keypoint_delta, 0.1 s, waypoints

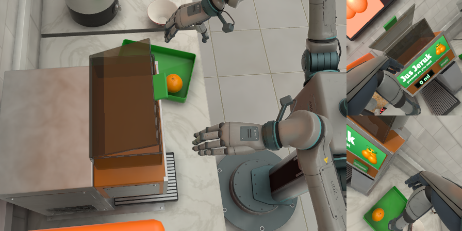R 72 837 605, 0 100 0, -100 0 0, 93, tips 15 -10 122, 21 103 119, 4 105 123, -13 105 119, -28 101 98. L 143 783 262, -32 95 2, 94 32 -5, 93, tips 15 10 122, 21 -103 119, 4 -105 123, -13 -106 119, -28 -102 98. Camera 1252, 4 92 39, 100 -4 0

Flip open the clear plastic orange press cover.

R500501500 L500488544441500504463454510
